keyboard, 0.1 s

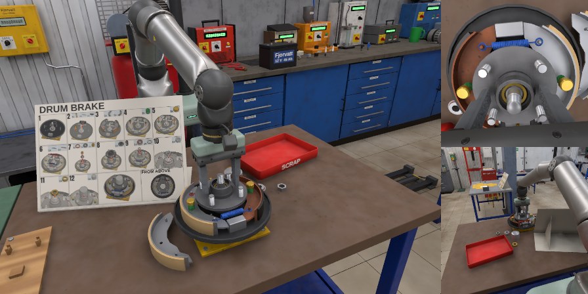R -21 371 555, 0 100 0, -93 0 -38, 66. Camera 487, -3 44 90, 100 6 0

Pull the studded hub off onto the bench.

> x40
